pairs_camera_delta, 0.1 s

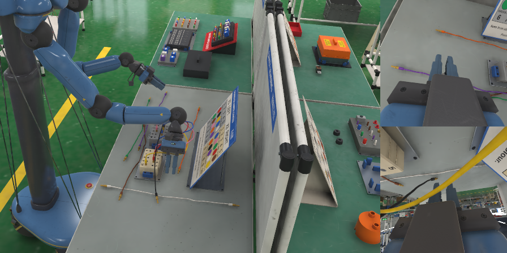R -78 178 1702, -13 99 -10, 99 12 -6, 16. L -145 -207 2178, 78 56 28, -11 55 -82, 12. Base. Camera 1189, 6 -83 -56

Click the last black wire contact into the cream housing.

R: position x=-13 y=+12 z=-10 rotation rx=+0.3 ry=-2.8 rz=-2.5 | L: position x=+0 y=+0 z=+0 | base forward=+0 left=+0 turn_left=+0.0
